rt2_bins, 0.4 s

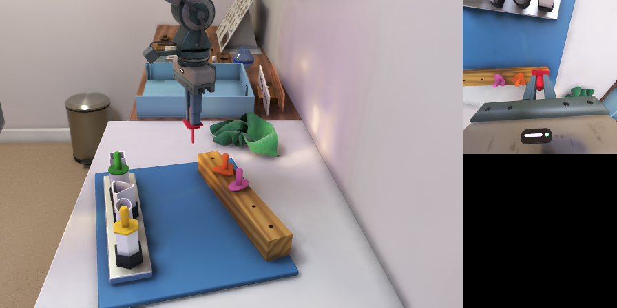R 580 46 171, -1 0 -100, -23 97 0, 13. Base. Camera 427 -801 552, 24 84 -48, 97 -26 3

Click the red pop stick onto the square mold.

0 54 124 129 129 127 117 254 128 128 128
